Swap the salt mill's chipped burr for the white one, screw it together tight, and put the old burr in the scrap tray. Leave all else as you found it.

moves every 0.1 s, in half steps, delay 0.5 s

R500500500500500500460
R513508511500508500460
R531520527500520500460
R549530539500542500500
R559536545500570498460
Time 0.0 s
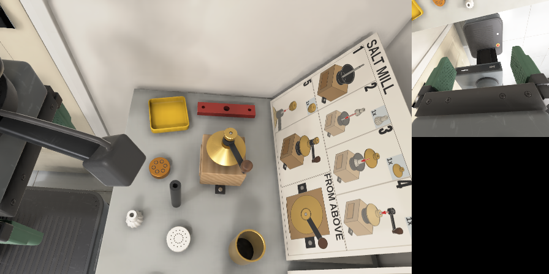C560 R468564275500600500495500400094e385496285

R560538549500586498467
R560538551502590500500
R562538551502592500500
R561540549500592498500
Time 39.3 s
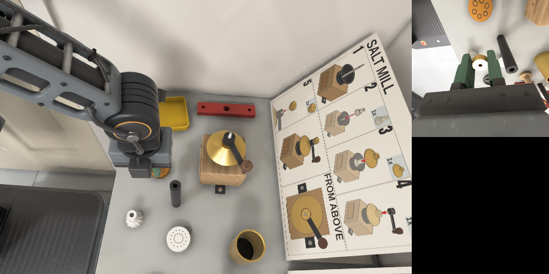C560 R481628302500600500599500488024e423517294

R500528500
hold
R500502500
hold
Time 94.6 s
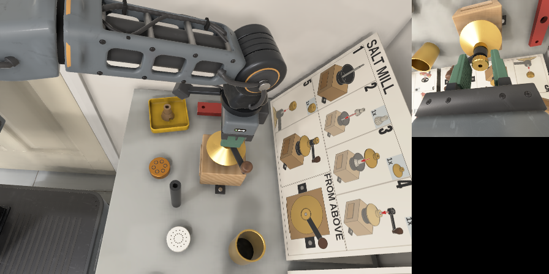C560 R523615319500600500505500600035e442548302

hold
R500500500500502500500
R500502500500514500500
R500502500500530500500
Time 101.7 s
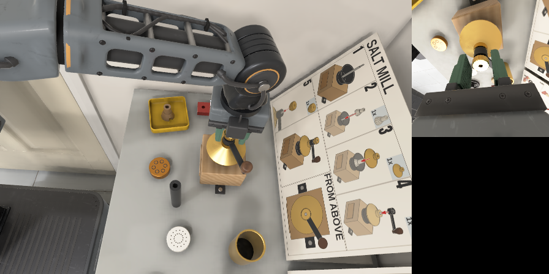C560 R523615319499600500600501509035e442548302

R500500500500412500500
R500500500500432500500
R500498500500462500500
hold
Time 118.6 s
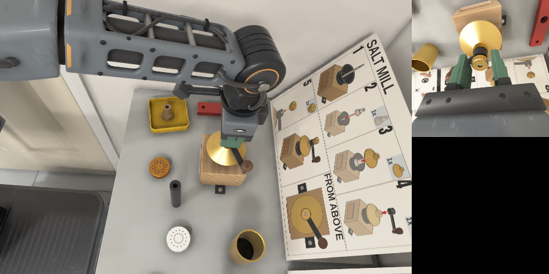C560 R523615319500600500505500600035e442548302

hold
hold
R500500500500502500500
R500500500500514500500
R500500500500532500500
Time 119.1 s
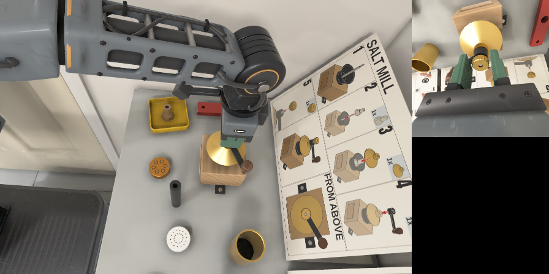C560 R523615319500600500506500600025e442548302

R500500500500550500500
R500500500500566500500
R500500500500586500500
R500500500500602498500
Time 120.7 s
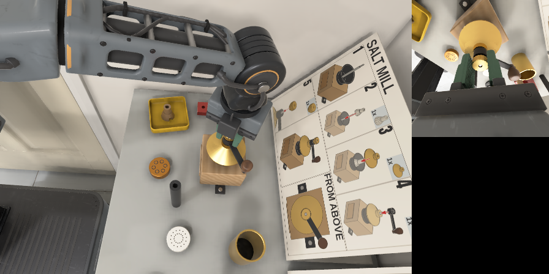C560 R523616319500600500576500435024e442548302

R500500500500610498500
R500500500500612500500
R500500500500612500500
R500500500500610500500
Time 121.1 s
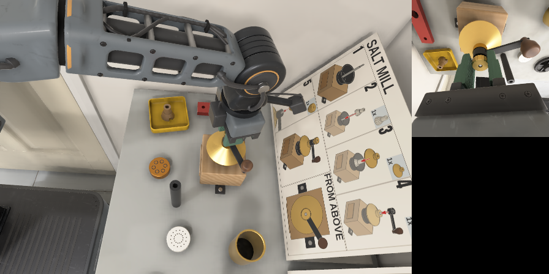C560 R523616319500600500503500400024e442548302

R500500500500596500500
R500500500500576500500
R500500500500542500500
hold
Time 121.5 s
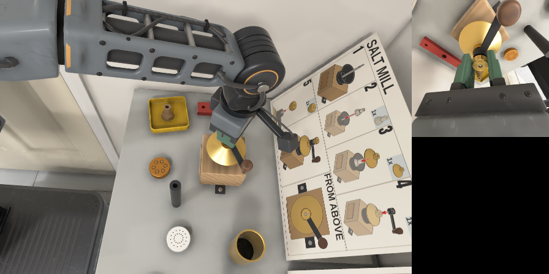C560 R523616319500600500429500430025e442548302

hold
R500500500500502500523
hold
hold
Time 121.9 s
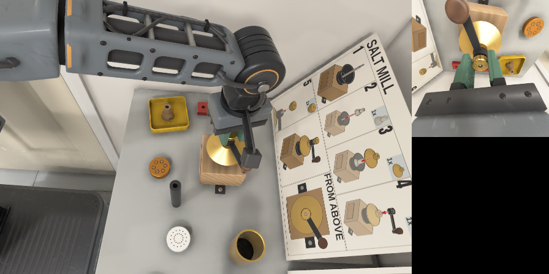C560 R523616319500600500403500477025e442548302

hold
hold
hold
R500496500500502500540
R500478500500502500540
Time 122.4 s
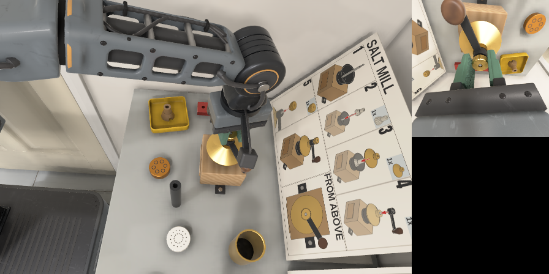C560 R523616319500600500402500478033e442548302

R500456500500500500537
R500434498
R500422498
R500418500
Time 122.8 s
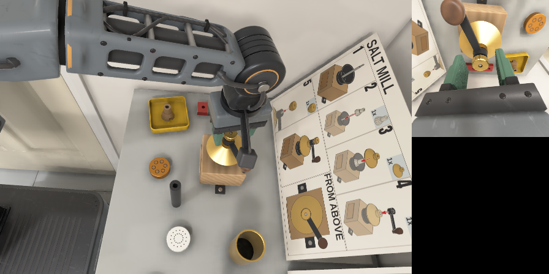C560 R523615319500600500402500479057e442548302

R500422500500500500500
R500438500
R500458500
R500480500
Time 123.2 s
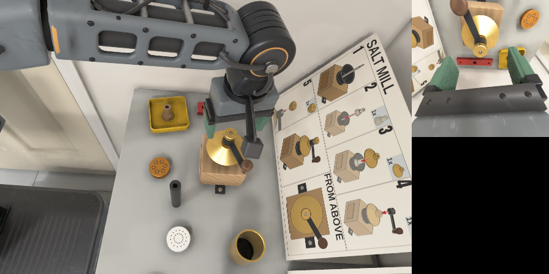C560 R523602319500600500402500479093e440544302

R500494500
hold
hold
hold
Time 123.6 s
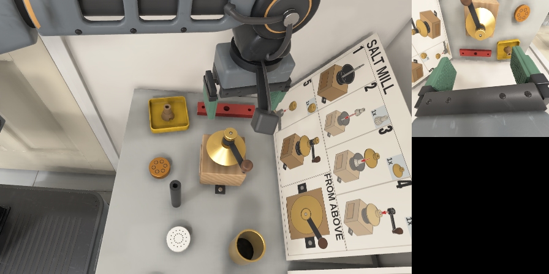C560 R523588319500600500402500479094e440543302

hold
hold
hold
hold
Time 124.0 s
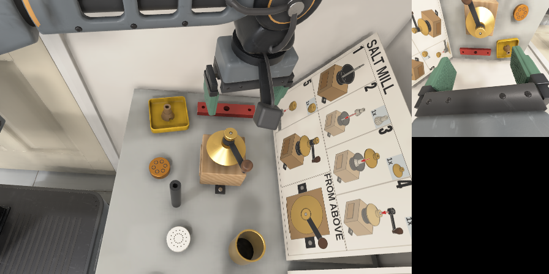C560 R523587319500600500402500479094e440544302

hold
hold
hold
hold
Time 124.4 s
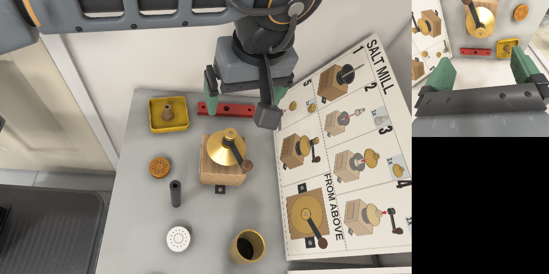C560 R523587319500600500402500479094e440544302

hold
hold
hold
hold
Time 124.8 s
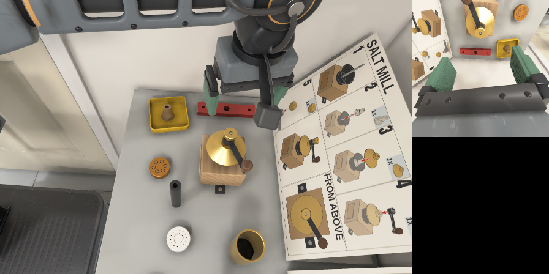C560 R523587319500600500402500479094e440544302

done
